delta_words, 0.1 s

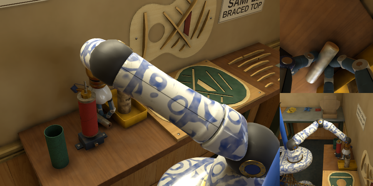R -130 686 782, 0 100 0, 65 0 76, 16, tips 0 -24 147, 7 10 142, -7 10 141. Base. Camera 706, 1 59 81, 100 -2 0

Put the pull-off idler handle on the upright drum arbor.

R up 12 tipaway 0 close 15t500521491i491488493m509488493 B500500500
